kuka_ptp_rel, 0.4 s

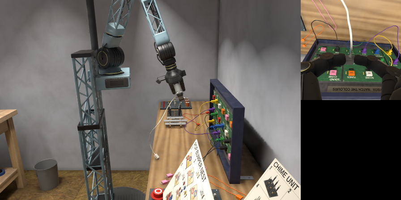R joints 43 20 1 138 48 15 -172, 453 -287 377, 28 0 -96, 11 99 4, 14, tips 0 -22 157, 30 122 159, 0 16 160, -30 122 159. Torso joints 810. Base. Camera 186 -1568 753, 7 96 -28, 100 -9 -5

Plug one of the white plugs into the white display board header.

PTP_REL {A1 12.42, A2 3.18, A3 14.93, A4 0.30, A5 -1.71, A6 -6.52, A7 1.21}
GRIP(0.0)
